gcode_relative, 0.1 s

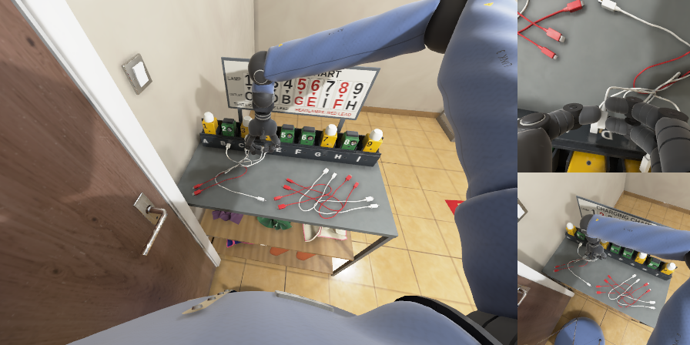R 733 4 102, -1 0 -100, 1 100 0, 5, tips 0 -15 158, 15 11 160, -15 13 161. Base. Camera 133 -2 715, 62 2 -79, 3 -100 0

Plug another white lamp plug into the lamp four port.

G91 G1 X14.4 Y-2.3 Z-1.7 A0.3 B0.1 C-1.5 S0.0
